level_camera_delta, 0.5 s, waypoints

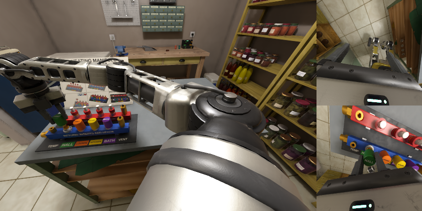R -403 306 303, 0 100 0, 77 0 64, 32. L -359 109 -194, 0 100 0, 47 0 88, 110. Base. Head -62 38. Camera 427, 0 62 78, 100 0 0

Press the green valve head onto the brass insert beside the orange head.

R501506500500500500490 L500500500 B500500500
